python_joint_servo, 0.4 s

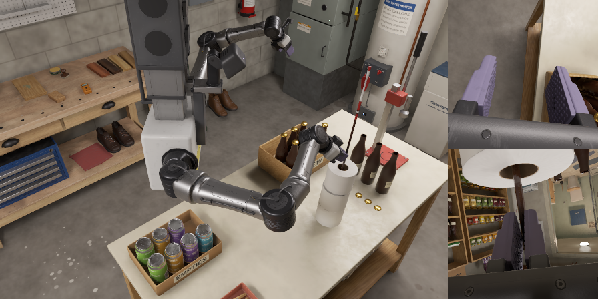R joints 97 32 -84 101 -125 70 -119, 639 -80 358, 75 19 -64, -24 97 0, 7. L joints -19 107 43 97 81 -89 -128, 480 575 472, 47 36 -81, 61 -79 0, 54. Torso joints 574. Base. Camera 242 -1130 1264, -3 76 -65, 100 4 -1
right.servo_j([1.699, 0.554, -1.473, 1.765, -2.179, 1.228, -2.075])
right.gripper.move(0.007)
left.servo_j([-0.330, 1.874, 0.749, 1.685, 1.409, -1.547, -2.233])
left.gripper.move(0.054)
torso.move(0.574)
base.move(0.000, 0.000, 0.000)

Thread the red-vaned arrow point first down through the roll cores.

right.servo_j([1.695, 0.552, -1.478, 1.764, -2.181, 1.228, -2.076])
right.gripper.move(0.059)
